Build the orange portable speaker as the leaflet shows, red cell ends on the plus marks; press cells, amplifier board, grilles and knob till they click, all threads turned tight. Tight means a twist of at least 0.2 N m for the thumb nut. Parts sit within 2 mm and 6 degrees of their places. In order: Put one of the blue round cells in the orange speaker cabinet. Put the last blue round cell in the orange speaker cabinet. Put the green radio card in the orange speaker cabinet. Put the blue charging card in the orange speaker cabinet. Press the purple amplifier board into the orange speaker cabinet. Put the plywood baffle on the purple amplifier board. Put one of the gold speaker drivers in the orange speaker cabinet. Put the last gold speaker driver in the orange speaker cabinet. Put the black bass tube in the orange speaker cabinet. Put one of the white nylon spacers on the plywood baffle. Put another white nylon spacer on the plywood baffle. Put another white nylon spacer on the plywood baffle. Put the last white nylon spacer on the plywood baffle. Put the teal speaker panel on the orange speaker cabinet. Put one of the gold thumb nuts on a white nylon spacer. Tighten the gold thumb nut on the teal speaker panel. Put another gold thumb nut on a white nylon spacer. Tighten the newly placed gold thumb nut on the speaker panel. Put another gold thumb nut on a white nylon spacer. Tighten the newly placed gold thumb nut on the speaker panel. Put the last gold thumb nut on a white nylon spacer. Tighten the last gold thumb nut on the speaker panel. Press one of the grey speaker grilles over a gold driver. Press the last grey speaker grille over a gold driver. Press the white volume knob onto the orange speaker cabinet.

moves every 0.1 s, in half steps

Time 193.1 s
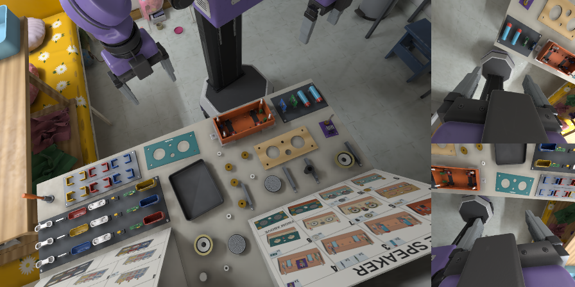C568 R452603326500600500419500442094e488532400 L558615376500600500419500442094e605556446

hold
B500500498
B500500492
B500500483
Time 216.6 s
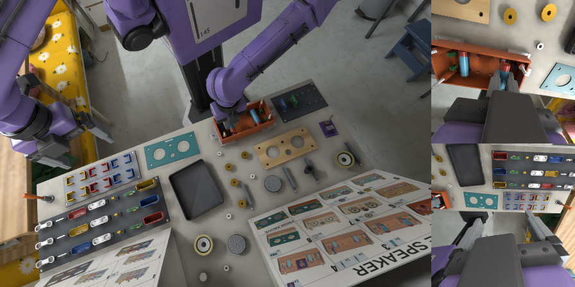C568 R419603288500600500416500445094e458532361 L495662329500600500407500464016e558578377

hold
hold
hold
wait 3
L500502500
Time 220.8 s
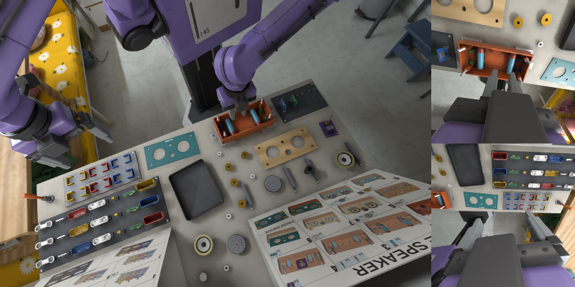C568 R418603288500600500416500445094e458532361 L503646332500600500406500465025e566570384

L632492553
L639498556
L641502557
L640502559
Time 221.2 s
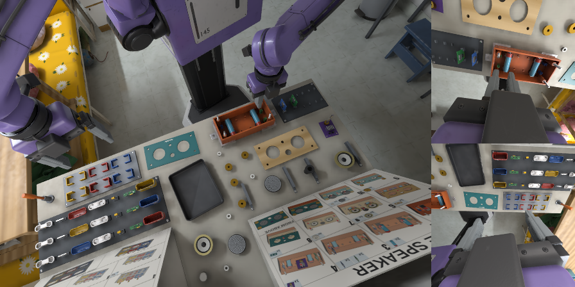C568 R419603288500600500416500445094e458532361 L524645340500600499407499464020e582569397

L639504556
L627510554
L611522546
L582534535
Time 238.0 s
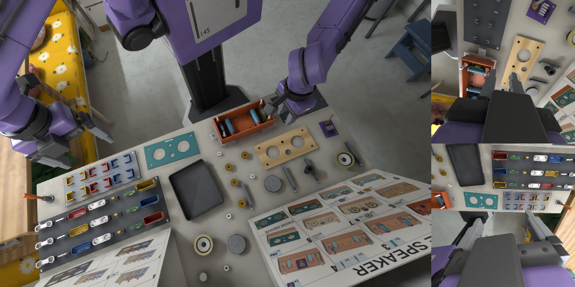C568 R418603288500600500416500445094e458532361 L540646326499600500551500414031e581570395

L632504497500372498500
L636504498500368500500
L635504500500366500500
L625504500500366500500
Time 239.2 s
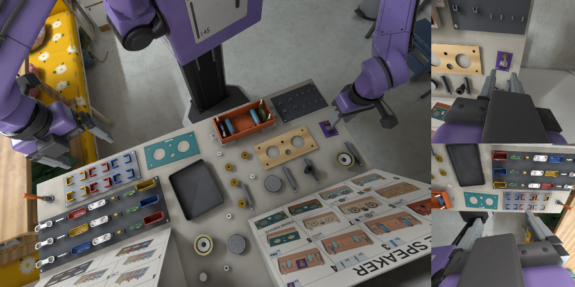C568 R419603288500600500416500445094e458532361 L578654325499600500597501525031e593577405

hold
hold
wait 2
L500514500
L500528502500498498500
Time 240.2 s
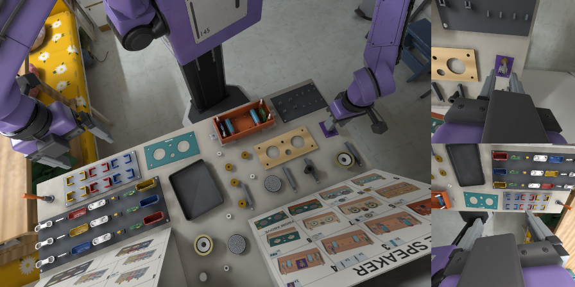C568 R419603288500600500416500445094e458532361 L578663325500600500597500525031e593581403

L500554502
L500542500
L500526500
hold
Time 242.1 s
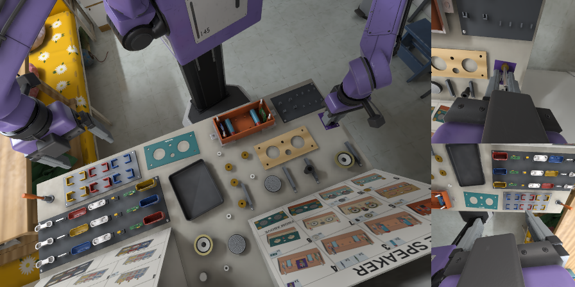C568 R419602288500600500416500445094e458532361 L570654326500600499597500526019e592576404

L366454512502494500500
L357462514500494500500
L353464515500494500500
L351466515500494500500
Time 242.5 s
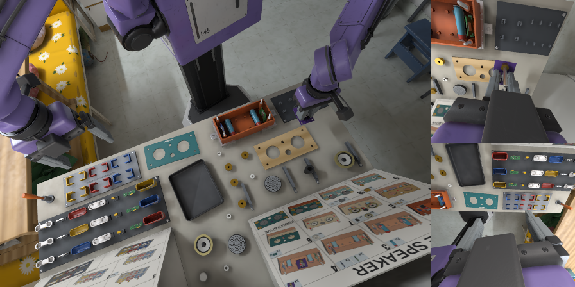C568 R419603288500600500416500445094e458532361 L549647328501600500596499529019e586571400

L351466515500494502500
L351466515500494502500e438474457
L353468514500492502500
L359484515
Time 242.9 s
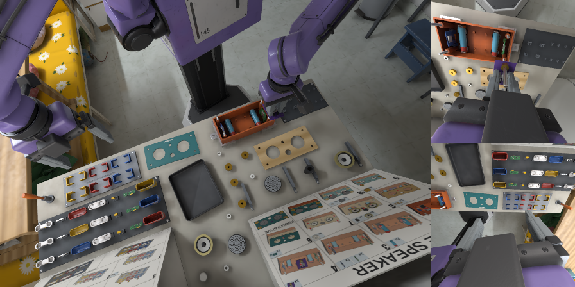C568 R419603288500600500416500445094e458532361 L526642330501600500594500533019e577567393

L372506514502494500500
L401544510
L435580508
L466604505500498502500
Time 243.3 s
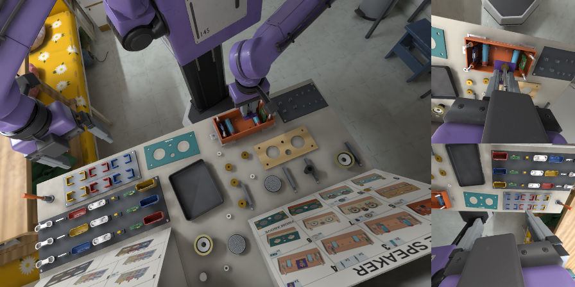C568 R418603288500600500416500445094e458533361 L509646332501600501594499535019e568569386

L485612503
L496598501
L498576502
L500546500
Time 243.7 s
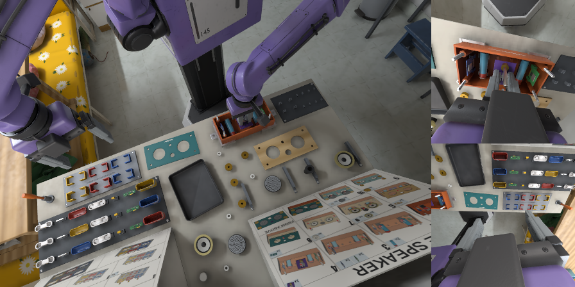C568 R419603288500600500416500445094e458532361 L507662332500600501593500536019e567577382

L500524500
hold
hold
hold
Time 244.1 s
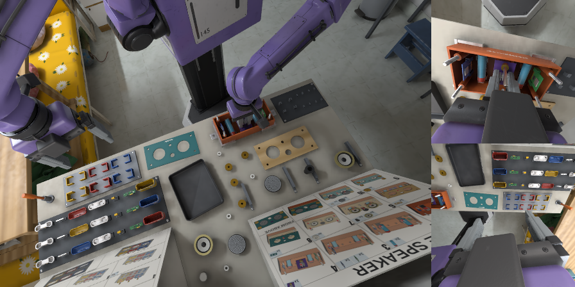C568 R419603288500600500416500445094e458532361 L507665332500600500593500536019e567579381

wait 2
L500502502
L500506502
L500510500
L500512500
L500514500
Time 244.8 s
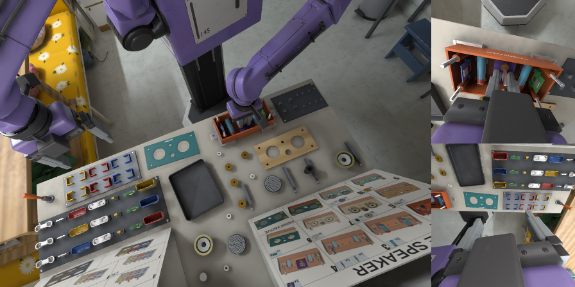C568 R419603288500600500416500445094e458532361 L507666332500600500593500536019e567579381

L500514500
L500514500
L500514500
L500518500
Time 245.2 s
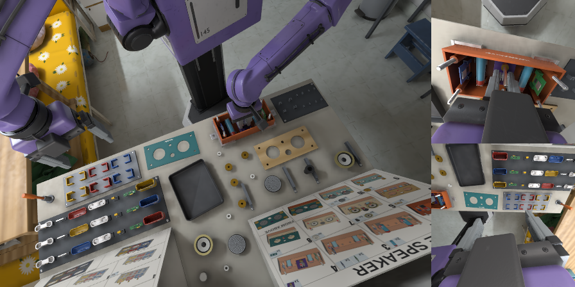C568 R419602288500600500416500445094e458532361 L507667332500600500593500536019e567580381

L500524500
L500526500
hold
hold
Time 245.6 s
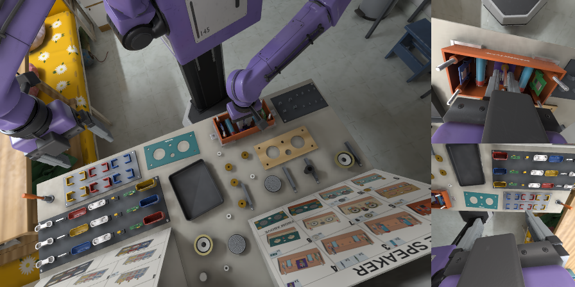C568 R418602289500600500416500445094e458532361 L507668332500600500593500536019e567581381

L500502498
hold
hold
hold
hold
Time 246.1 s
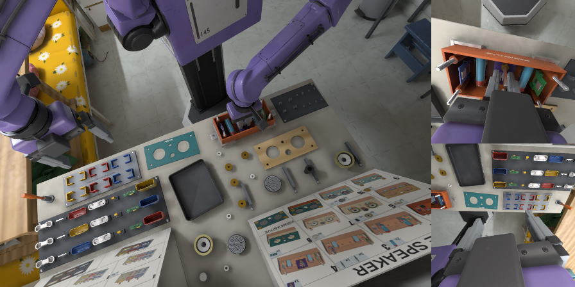C568 R419602288500600500416500445094e458533361 L507668332500600500593500536019e567580381

hold
L500500500500500500510
L500496500500500500509
L500478502
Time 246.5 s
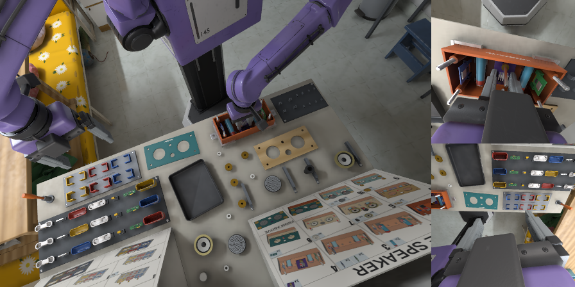C568 R418603288500600500416500445094e458533361 L506668332500600500593500536028e567580381

L500454502
L500422500
L502396498
L517390489
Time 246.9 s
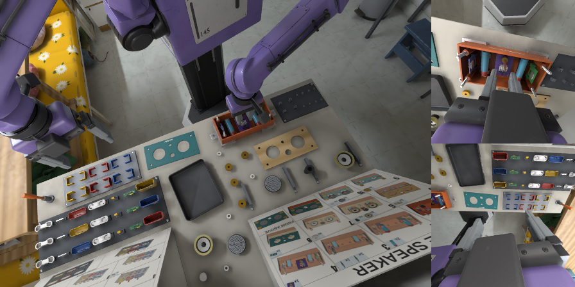C568 R419603288500600500416500445094e458532361 L507656332500600500593500536028e568575383

L536398477
L560430460
L584462447500500500540
L601488435500500500540
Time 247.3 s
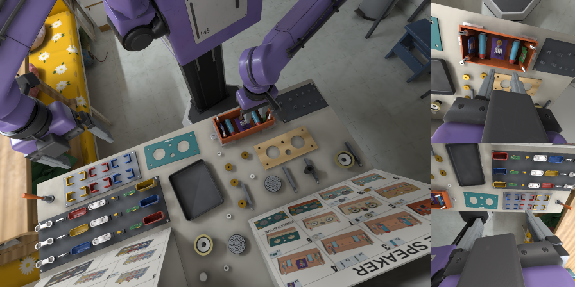C568 R418602288500600500416500445094e458532361 L516645326500600500593500536052e570570387

L613502427500498500540
L615516426500498500513
L610530431
L591554443
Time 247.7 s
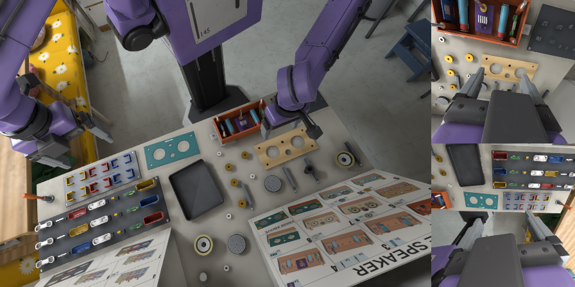C568 R419602288500600500416500445094e458532361 L533647315500600500593500537080e573573387

L567572458
L541574474
L519564488
L507542495
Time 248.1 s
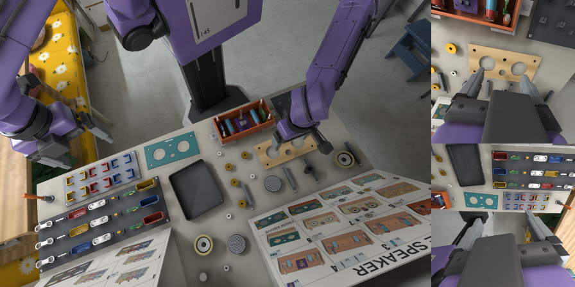C568 R419603288500600500416500445094e458532361 L540658310500600500593500537080e573580384

hold
hold
hold
hold
hold
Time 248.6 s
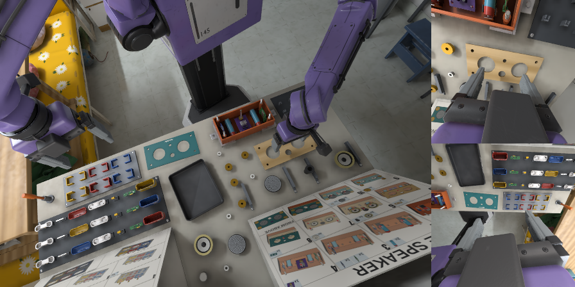C568 R419603288500600500416500445094e458532361 L540660310500600500593500537080e573582384

hold
L500514502
L500528502
L502544502
L500554502500498500500
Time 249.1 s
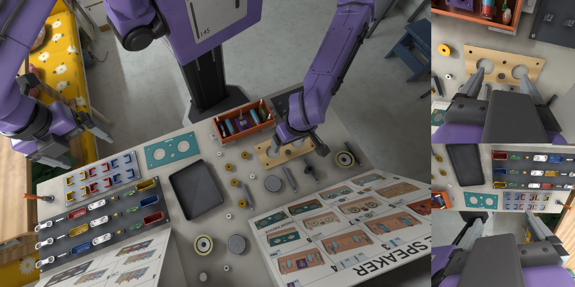C568 R419603288500600500416500445094e458532361 L540663310500600500593500536080e573584384

L500550502
L500542502
L500526500
hold
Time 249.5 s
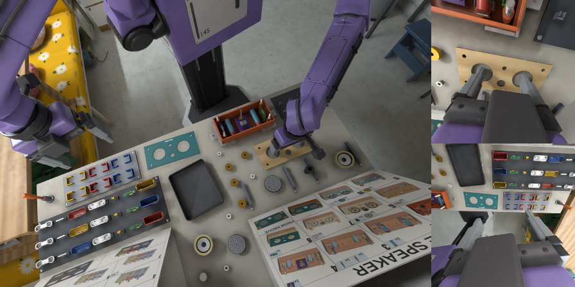C568 R419603288500600500416500445094e458532361 L540670311500600500593500537080e573587383

L500506500
hold
hold
L500500500500500500460
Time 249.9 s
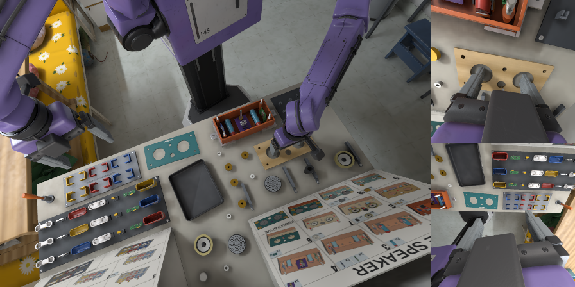C568 R419603288500600500416500445094e458532361 L540671311500600500593500537080e573588383

hold
hold
hold
hold
hold
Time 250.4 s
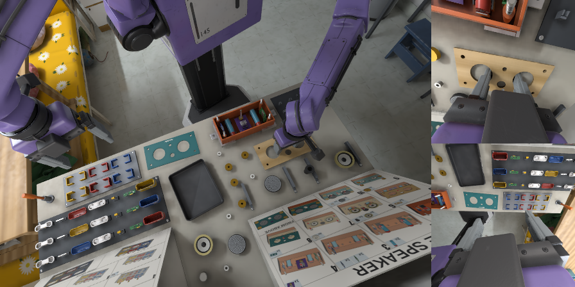C568 R419603288500600500416500445094e458533361 L540671311500600500593500537051e573588383

L500480500
L502456500
L502420500
L497394503
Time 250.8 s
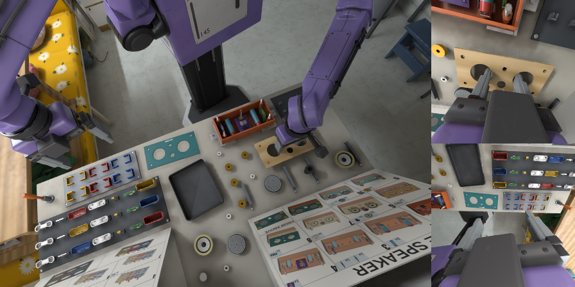C568 R419603288500600500416500445094e458533361 L540664311500600500593500537051e574585383

L486384509
L471390518
L449416535
L427444551502502500500e493452515
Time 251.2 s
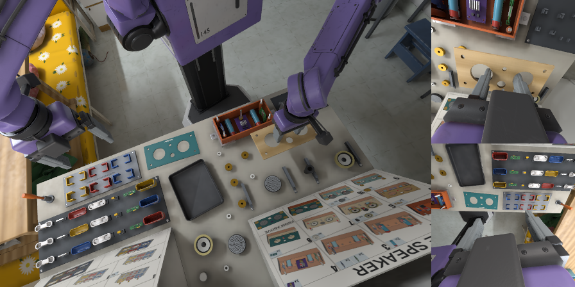C568 R419603288500600500416500445094e458533361 L535648314500600499593500537051e574576386

L405470564
L393484572
L388492575
L391498573
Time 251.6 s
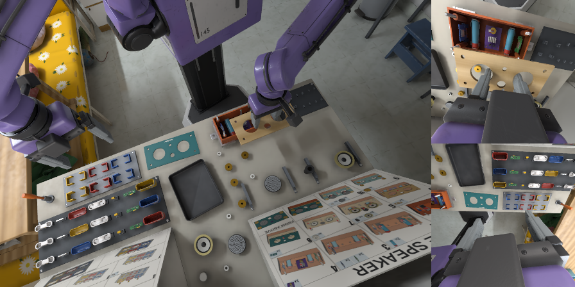C568 R418603288500600500416500445094e458532361 L519645325500600500593500537051e572570387

L403508564502502500500
L420520553
L446532537
L468536521
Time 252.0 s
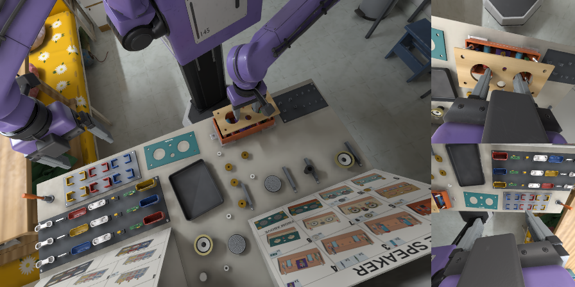C568 R418603288500600500416500445094e458532361 L507648333500600501593500536051e568570386

L486528509
hold
hold
hold
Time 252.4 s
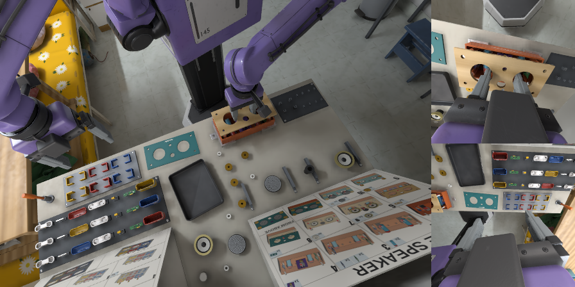C568 R419603288500600500416500445094e458532361 L506651333500600501593500536051e568572384

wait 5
L502502500
L502506500
L502510500
L500512500
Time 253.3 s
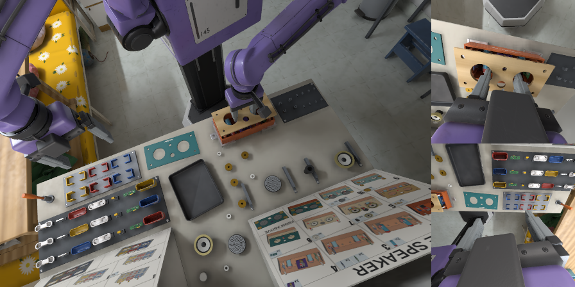C568 R419603288500600500416500445094e458532361 L506652333500600501593500536051e568572384

L500512500
L500512500
L500512500
L500514500
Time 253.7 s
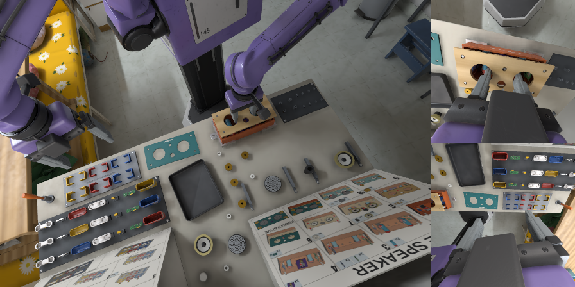C568 R419603288500600500416500445094e458532361 L506654333500600501593500536051e568573384

L500514502
L500514502
L500512502
L500512500
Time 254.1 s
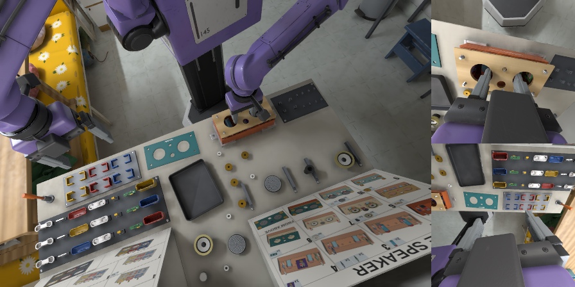C568 R419603288500600500416500445094e458532361 L506656333500600501593500536051e568574383

L500512500
L500514500
L500514500
L500514500
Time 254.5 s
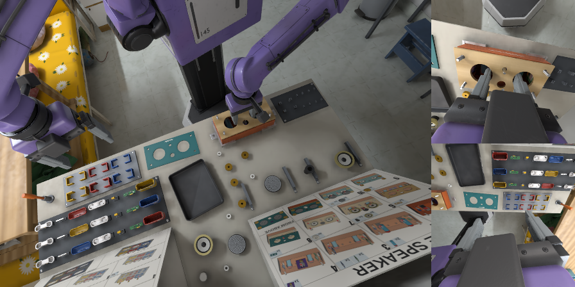C568 R419603288500600500416500445094e458532361 L506658333500600501593500536051e568575383

L500512500
hold
hold
hold
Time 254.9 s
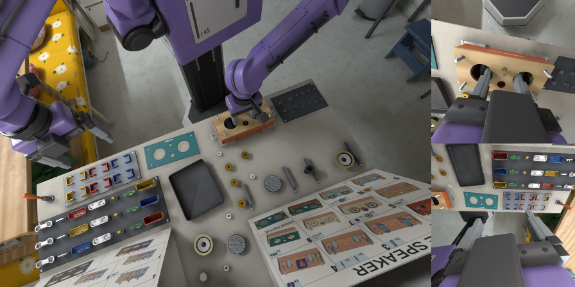C568 R419603288500600500416500445094e458532361 L506659333500600500593500536051e568576383

L502500500500502500519
hold
hold
L500498500
R502502498500500500474 L500494500
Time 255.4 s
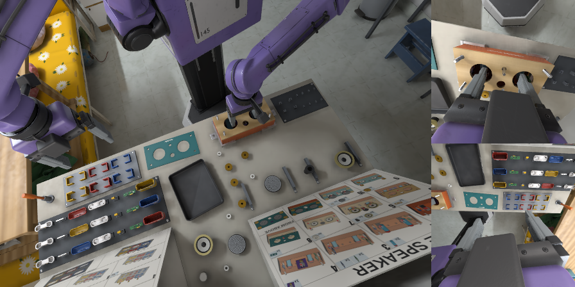C568 R419603288500600500416500445094e458532361 L506659333500600500594500535070e568576383

R514510491 L500478500
R532524479 L500458500
R556542460 L509434496
R577556444 L523418489
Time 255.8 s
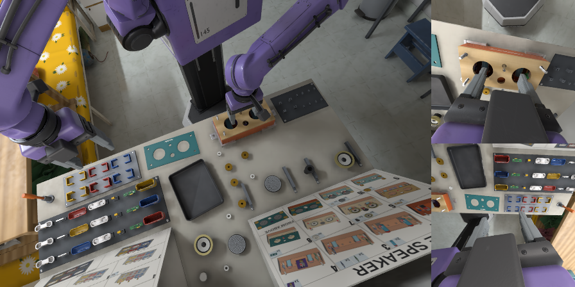C568 R422605285500600500416500445068e459533359 L507654333500600500594500535070e568574384

R591568435e532530452 L549426476498508500500
R598572430e535536446 L576448464498516500500
R600576429e535540444 L599476453498522502500
R603576427e524540442 L615492446498524502497
